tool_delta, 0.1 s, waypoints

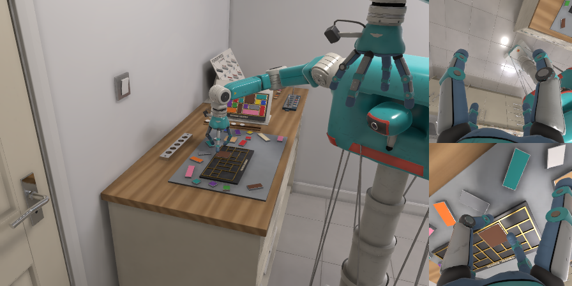R 30 636 1338, 0 100 1, 100 0 -7, 36, tips 0 -25 123, 97 0 108, 0 25 123, -95 0 109. L 298 194 639, 0 100 0, -69 0 73, 126, tips 0 73 123, 73 0 123, 0 -73 123, -73 0 123. Base. Camera 695, 1 43 90, 100 -2 0

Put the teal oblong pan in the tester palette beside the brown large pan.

R551472501500500467490t500503499i498500501m500496499r499500499 L500500500 B499500499
